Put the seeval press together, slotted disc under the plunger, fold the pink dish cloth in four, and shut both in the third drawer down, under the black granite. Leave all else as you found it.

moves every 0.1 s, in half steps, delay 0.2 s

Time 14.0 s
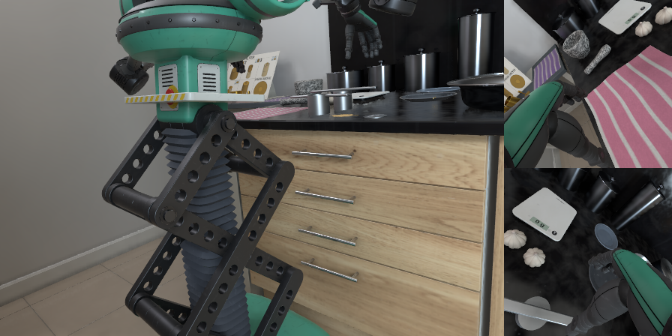C514 R588489559500600501575499566096t515488623i521606624m504606625r487607622l472604602e580461460 L481489612500600501426501433096t515512623i521394624m504394625r487393622l472396602e401486558

hold
B498502501
B494507502
B487513504
B480520506
B474526508
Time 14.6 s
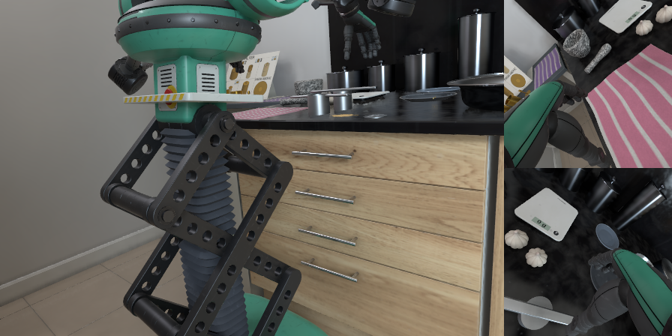C514 R586489560500600501575500566096t515488623i521606624m504606625r487607622l472604602e578461461 L479489612500600501426500433096t515512623i521394624m504394625r487393622l472396602e400486558

B471531509
B468534510
B466536511
R500500500 L500500500 B465536511
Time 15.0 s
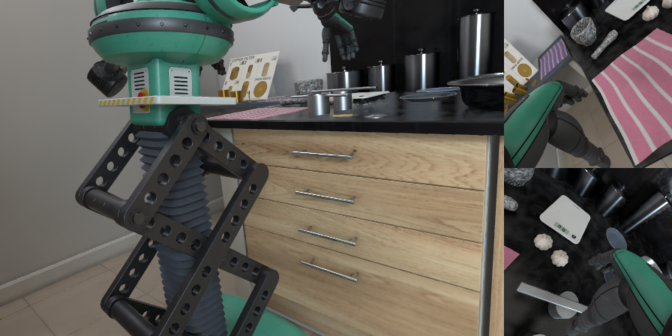C514 R567489563500600501573499568096t515488623i521606624m504606625r487607622l472604602e564461464 L459489613500600501427501431096t515512623i521394624m504394625r487393622l472396602e384486558

B466535510
B468533510
B471529509
B476524507
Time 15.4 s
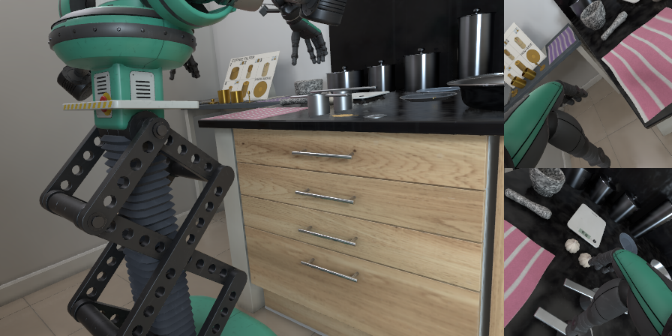C514 R543489568500600501571499570096t515488623i521606624m504606625r487607622l472604602e544461468 L433489615500600501430501429096t515512623i521394624m504394625r487393622l472396602e360486557

B482518505
B489512504
hold
hold
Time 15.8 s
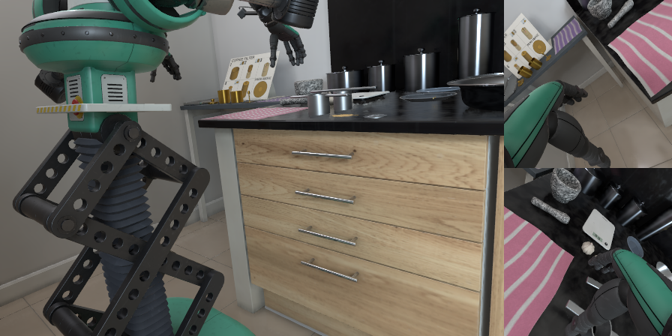C514 R528489570501600501570499572096t515488623i521606624m504606625r487607622l472604602e529461471 L417489615500600501431501428096t515512623i521394624m504394625r487393622l472396602e344486555

hold
hold
hold
hold
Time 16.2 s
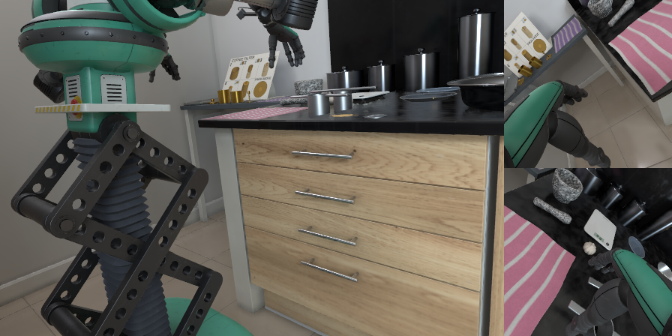C514 R528489570500600501570500572096t515488623i521606624m504606625r487607622l472604602e527461471 L417489615500600501431500428096t515512623i521394624m504394625r487393622l472396602e342486555

hold
hold
hold
hold
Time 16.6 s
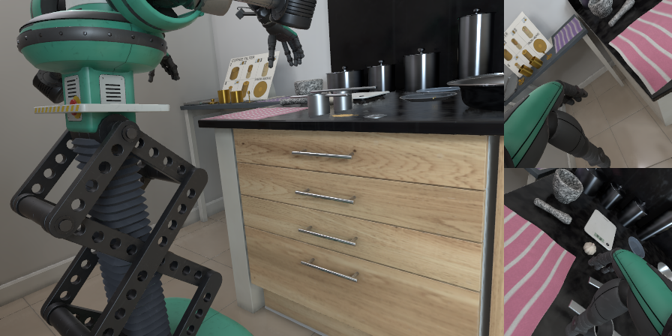C514 R527489571500600501570499572096t515488623i521606624m504606625r487607622l472604602e527461471 L416489615500600501431501428096t515512623i521394624m504394625r487393622l472396602e342486555

hold
R500506500e504494499 L500506500
R500522500e513492498 L500522500e508528502
R503542501498500501500e521502498 L501540502498500501500e514552503
R503554501e522514500 L501550502e517564503
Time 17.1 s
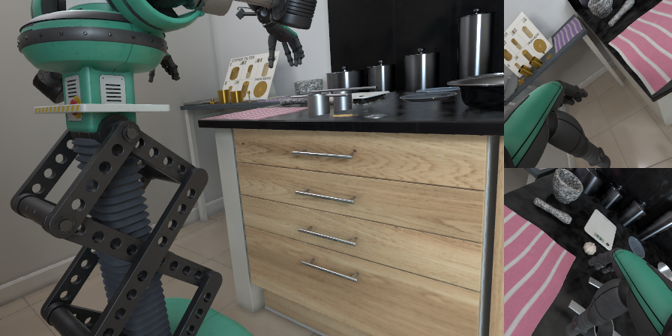C514 R527489571500600501570499572096t515488623i521606624m504606625r487607622l472604602e527461471 L416490615500600501431501428096t515512623i521394624m504394625r487393622l472396602e342486555

R501548502e522518500 L501548502e516564502
R500536500e520518501 L499538498e514560503
R498518497502500499500e516510502 L498520497502500499500e512546507
R498500497e509496499 L499502498e509522506
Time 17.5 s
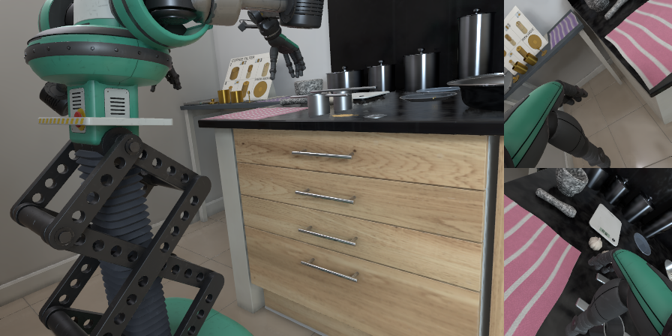C514 R528500571500600500570500572096t515488623i521606624m504606625r487607622l472604602e532463471 L417500615499600500431499428096t515512623i521394624m504394625r487393622l472396602e345498555

hold
L499496498
hold
hold
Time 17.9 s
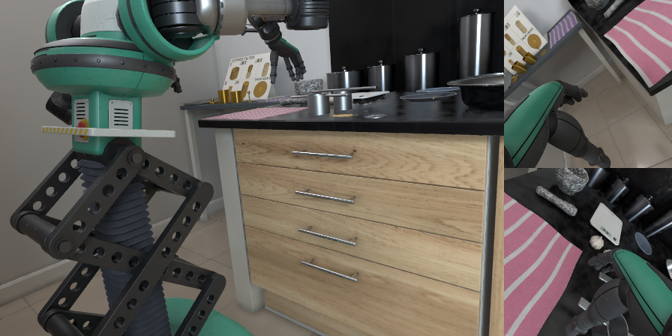C514 R528501571500600501570499572096t515488623i521606624m504606625r487607622l472604602e534463471 L417502615500600501431501428096t515512623i521394624m504394625r487393622l472396602e346504556

E495499
R500500500 E474495
E446490
E424485
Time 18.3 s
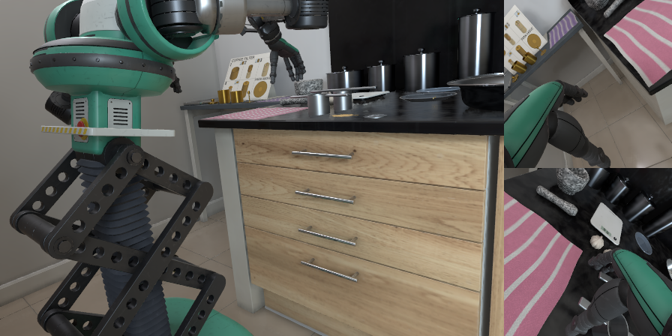C514 R527501570500600501570500572096t515488623i521606624m504606625r487607622l472604602e534463471 L416502615500600500431500428096t515512623i521394624m504394625r487393622l472396602e346504556

E421485
E441488
hold
hold
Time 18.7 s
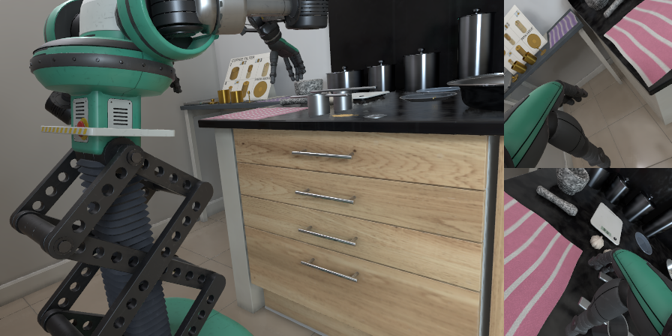C514 R527501570500600501570500572096t515488623i521606624m504606625r487607622l472604602e534463471 L416502615500600500431500428096t515512623i521394624m504394625r487393622l472396602e346504556

hold
hold
hold
hold
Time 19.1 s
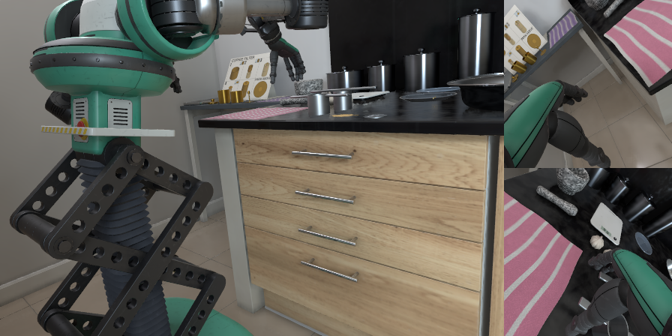C514 R527501570500600501570500572096t515488623i521606624m504606625r487607622l472604602e534463471 L416502615500600500431500428096t515512623i521394624m504394625r487393622l472396602e346504556

hold
Ri499500500m500496500
Ri497500500m500476497r500484501l500495502
Ri496500500m501449480r500456492l502471507
Ri495500500m502444456r502437465l506442492
Rm502464456r503451448l507441464
Rm501486472r503476456l505465455
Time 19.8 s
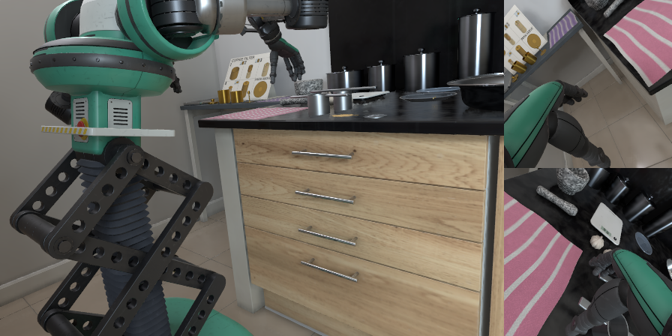C514 R527501570500600501570500572090t515488623i519606624m504581622r487589622l472596606e534463471 L416502615500600500431500428096t515512623i521394624m504394625r487393622l472396602e346504556

Rr501496478l501492466
Rm500499495l500500485
Rr500501496l501500494
hold
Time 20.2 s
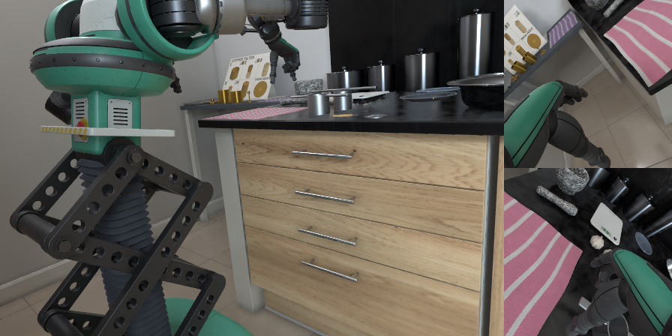C514 R527501570500600501570500572072t515488623i515605624m506544579r490539570l478539566e534463471 L416502615500600500431500428096t515512623i521394624m504394625r487393622l472396602e346504556

R502500497t500503501i500492502
R515502479500502500500t500508502i500486502m500500499
R531504456t500511501i500484497
R547504433500504500500t500512501i500488494
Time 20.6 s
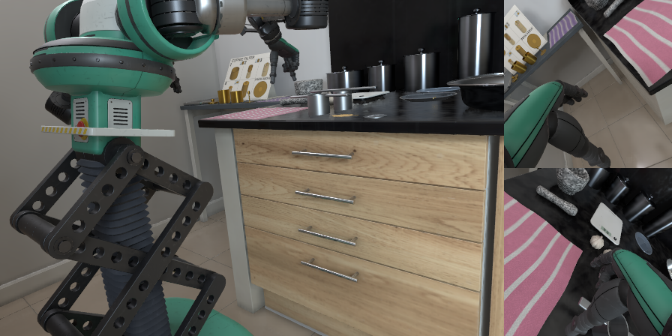C514 R527501570500600501570500572071t515488623i515604624m506544575r490540567l479539560e534463470 L416502615500600500431500428096t515512623i521394624m504394625r487393622l472396602e346504556

R554504418500506500500t500510498i500491489
R558506414500506500500t500509493
R559508415499506502500t500510489
R559508415497506500500t500511498i500494499m500500499r500500498l500500499
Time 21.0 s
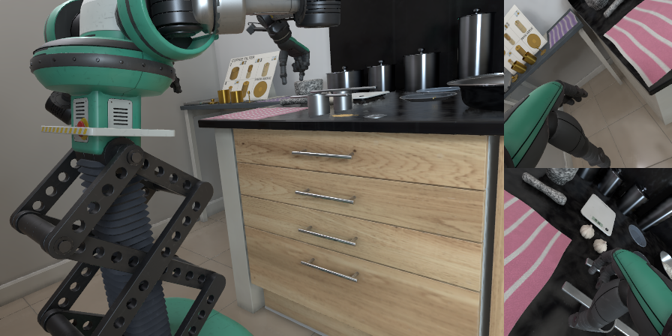C514 R536502558500600501572499570048t515502625i515585619m506544574r490540567l479539560e539464458 L416502615500600500431500428096t515512623i521394624m504394625r487393622l472396602e346504556

R559506415t500498502i500500499m500499500r500500499l499500500
R559506415500504500500t500500497m500500501l499500500
R559508415499506502500t500504495i500497499m501500500l500500499
R559508415499506502500t500515494i501488498m500500497r500500497l501501498
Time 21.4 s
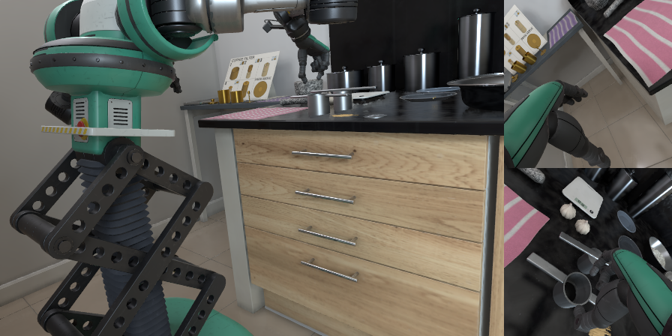C514 R548504540500600500574499567034t515512620i515579614m506544574r490540566l479539559e542465439 L416502615500600500431500428096t515512623i521394624m504394625r487393622l472396602e346504556

R558508416500506500500t499500498i500500499m500500499r500500501l501500500
R558514416t500495497i500505500m500500501
R556524417497504500500m500500502
R554534418499504502500l500500501
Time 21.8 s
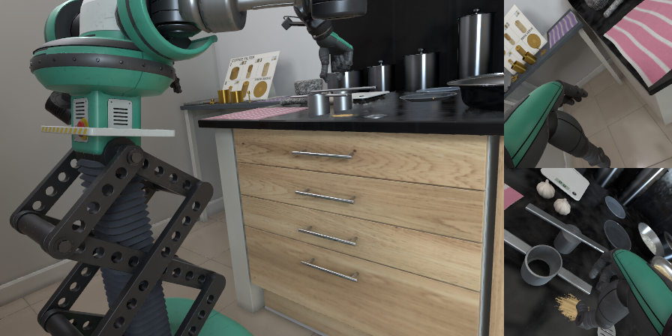C514 R560506523500600501577500564024t515520614i516574613m506543572r490540564l479540558e540465421 L416502615500600500431500428096t515512623i521394624m504394625r487393622l472396602e346504556

R553544425
R549550429
R543552438
R533544450
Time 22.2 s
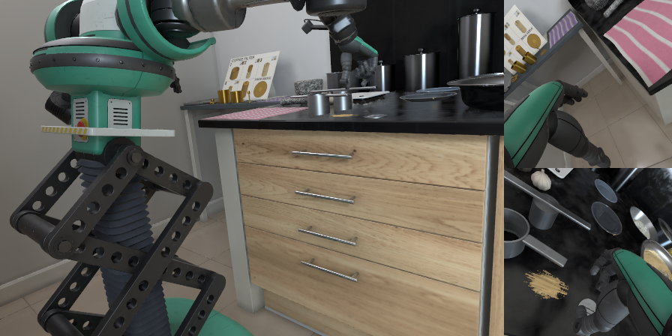C514 R572512506500600500578500562036t516511612i515582613m506543574r490540566l479539560e535465407 L416502615500600500431500428096t515512623i521394624m504394625r487393622l472396602e346504556

R522534464
R513518482
hold
hold
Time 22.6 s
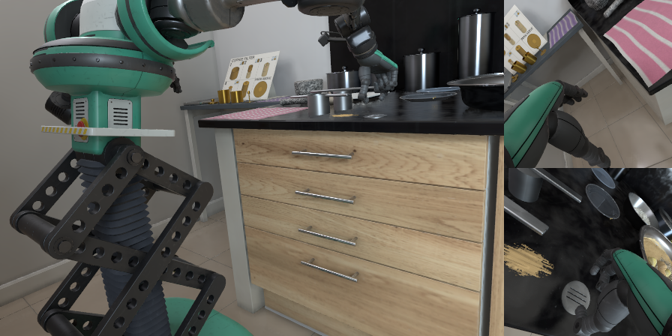C514 R579522495500600500578500562036t516511612i515582613m506543574r490540566l479539560e531465400 L416502615500600500431500428096t515512623i521394624m504394625r487393622l472396602e346504556

hold
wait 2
R499498502
hold
hold
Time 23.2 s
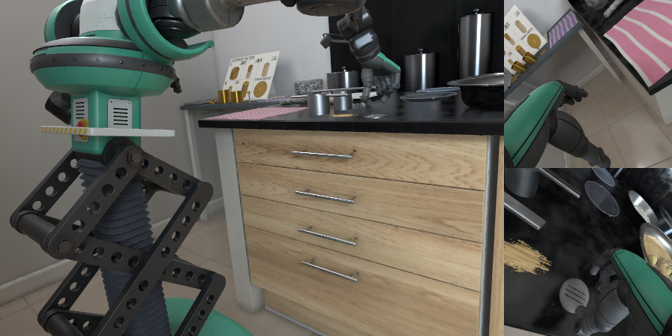C514 R579522494500600500578500562036t516511612i515582613m506543574r490540566l479539560e531465399 L416502615500600500431500428096t515512623i521394624m504394625r487393622l472396602e346504556

hold
R497518498
R495536494
R495538494
R498528496
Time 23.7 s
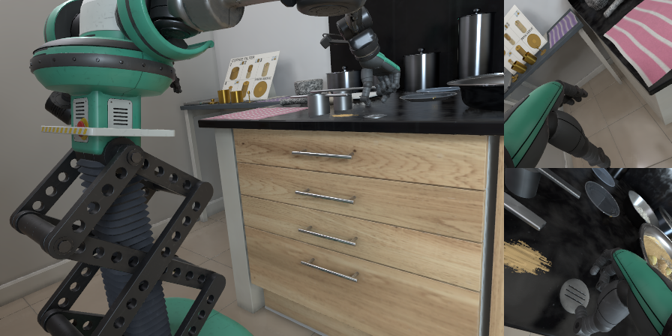C514 R579523494500600500578500562036t516511612i515582613m506543574r490540566l479539560e531465400 L416502615500600500431500428096t515512623i521394624m504394625r487393622l472396602e346504556

R498520499
R500516500
hold
R498508499t500504496i500498496
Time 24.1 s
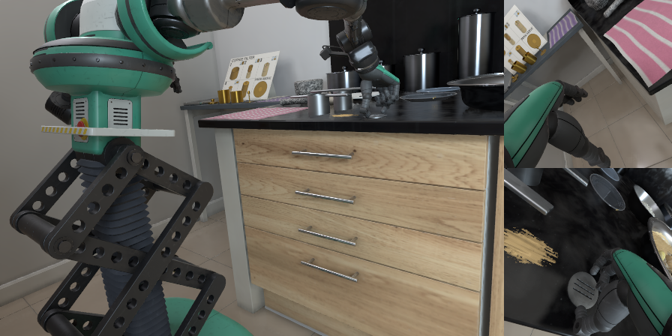C514 R579530494500600500578500562036t516511612i515582613m506543574r490540566l479539560e531466399 L416502615500600500431500428096t515512623i521394624m504394625r487393622l472396602e346504556

R498510499t501506495i501496495
R500510500i501495495
R500506500t499500500i500498499
R500506500t499502501i500495500m500500499r500500498l500500499
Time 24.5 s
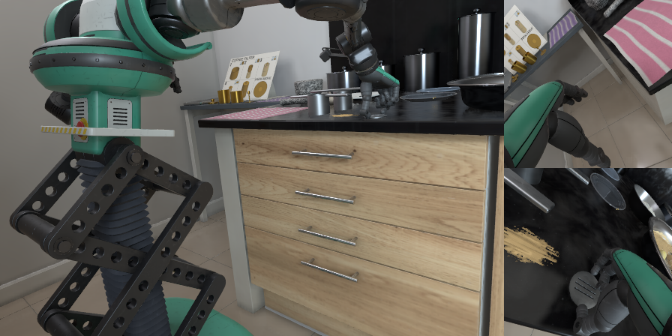C514 R578531494500600500578500562033t516514609i515580609m506543574r490540566l479539560e531466400 L416502615500600500431500428096t515512623i521394624m504394625r487393622l472396602e346504556

Rt499503501i501493500m500500497r500500497l500500497
Rl501500497
Rt500505500i501493499m500500497r500500497
Rm500500497r500500497l501501498
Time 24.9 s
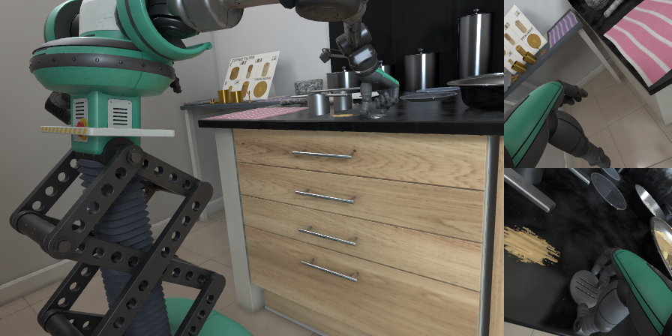C514 R578531494500600500578500562033t515514608i515581609m506543573r490540565l479539559e531467400 L416502615500600500431500427096t515512623i521394624m504394625r487393622l472396602e346504556

hold
Rm500500497r500500497l500500498
Rm500500497l500500498
R500498497
R500490497m500500497r499501498l500501498
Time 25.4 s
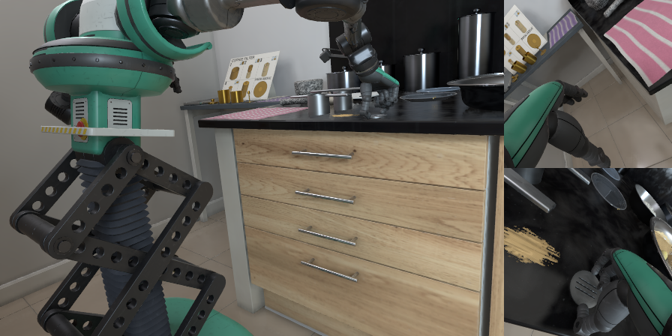C514 R578531494500600500578500562033t515514609i515580609m506544568r491540561l479540555e531467400 L416502615500600500431500428096t515512623i521394624m504394625r487393622l472396602e346504556

R501482498
R500478500
R499476502
R497474505m500501500r500501499
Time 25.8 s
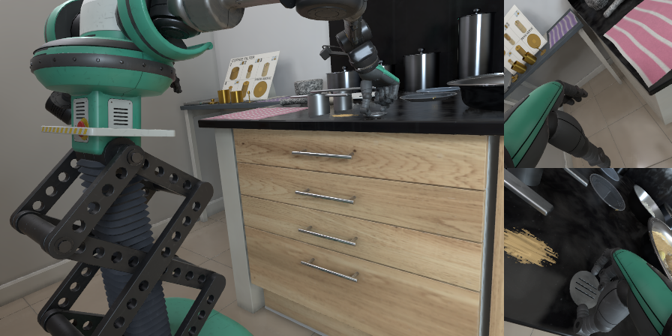C514 R579529494500600500578500562033t515514609i516580609m506544565r490541558l479541553e531466399 L417502615500600500431500428096t515512623i521394624m504394625r487393622l472396602e346504556

R491464516
R485452529
R480444540
R475442546e517492531
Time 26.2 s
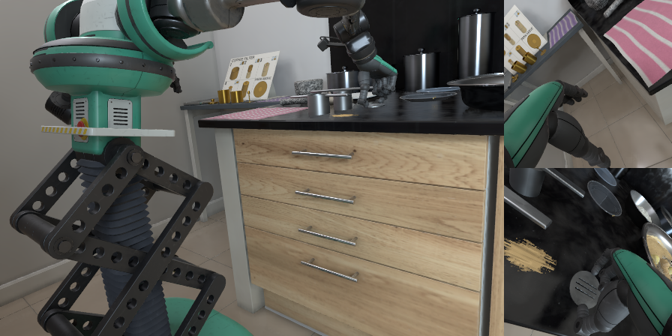C514 R577522496500600500578500562034t515514609i516580609m506544565r490541558l479541553e531466400 L416502615500600500431500428096t515512623i521394624m504394625r487393622l472396602e346504556

R467452558
R462464569
R454482580
R449492591498498499500
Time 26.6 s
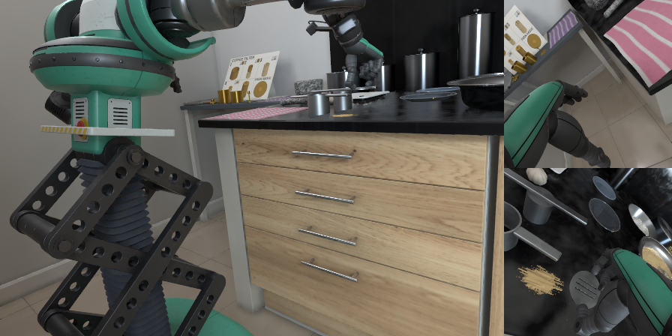C514 R571512506500600500578500562034t515514609i516580609m506544565r490541558l479541553e535464406 L416502615500600501431500428096t515512623i521394624m504394625r487393622l472396602e346504556

R447498597
R447500597e519504591
R448502593t501506498r500501499
R451506585501498498500
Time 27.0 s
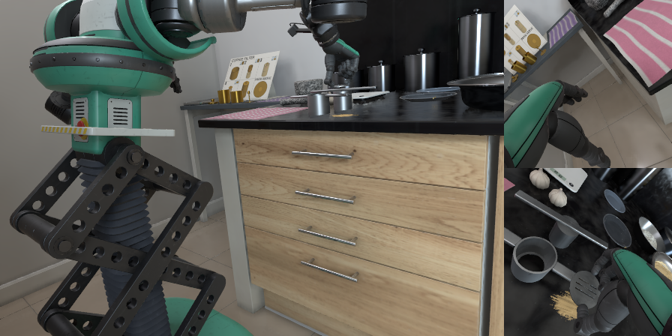C514 R561510525500600499578501563034t515514609i516580609m506544565r490541558l479541553e540467422 L416502615500600500431500427096t515512623i521394624m504394625r487393622l472396602e346504556

R461510570
R471512548
R486508524
hold
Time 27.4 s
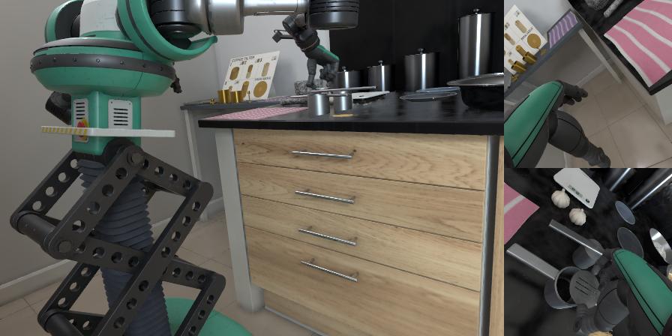C514 R552512542500600499577500564034t516514609i515580609m506545565r490542557l479541552e542468440 L416502615500600500431500427096t515512623i521394624m504394625r487393622l472396602e346504556

hold
hold
hold
R497506500
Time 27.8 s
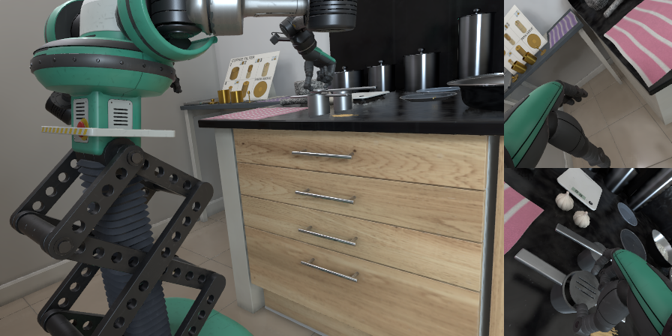C514 R551513544500600500577500564034t516514609i515580609m506544565r490542557l479541552e541468443 L416502615500600500431500428096t515512623i521394624m504394625r487393622l472396602e346504556

R497514500
R497516500
R500512500
hold
hold
